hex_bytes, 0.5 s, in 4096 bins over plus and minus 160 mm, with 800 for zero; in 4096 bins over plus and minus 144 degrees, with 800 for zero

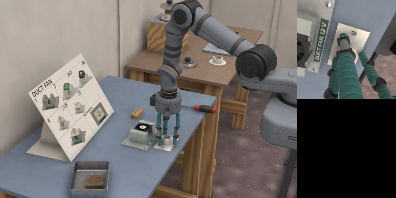R 88 951 1521, 0 100 0, 79 0 61, 54. Base. Camera 1792, 1 45 89, 100 -2 0

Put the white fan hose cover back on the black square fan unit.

800800800800800800C7E800800800
